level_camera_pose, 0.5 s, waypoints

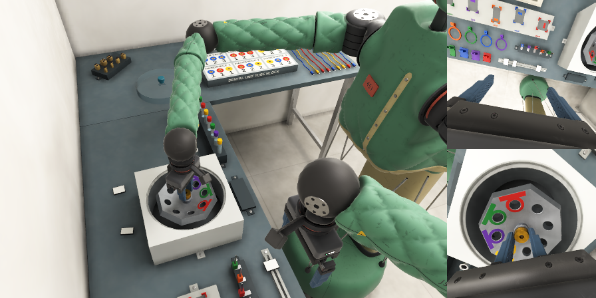R -100 819 594, 0 100 0, -44 0 -90, 30. L 161 597 294, 0 100 0, -31 0 95, 110. Base. Camera 947, 1 73 69, 100 -2 0
R475705399500600500456500410030 L540649324500600500469500595110 B500500500

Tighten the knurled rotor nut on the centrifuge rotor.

R475705399500600500413500451000
